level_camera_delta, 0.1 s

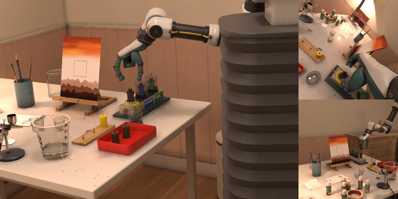R -96 457 1683, 0 100 0, -94 0 34, 50, tips 15 14 124, 24 79 125, 6 79 125, -10 40 66, -21 39 60. Base. Camera 1338, -2 31 95, 100 6 0

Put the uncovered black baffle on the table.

R496499522500517500499t500499500i500500500m500500500r500500500l500500500 B500500500
